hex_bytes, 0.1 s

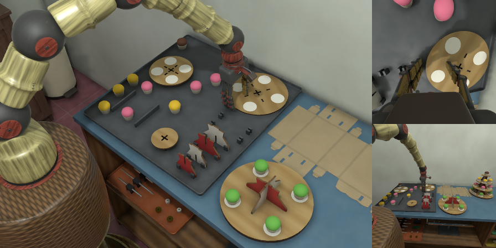R 109 1066 1082, 10 99 10, 71 -14 69, 70. Base. Camera 1899, -5 74 67, 100 7 0

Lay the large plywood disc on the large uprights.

7EC7FD80A80381078477E800800800
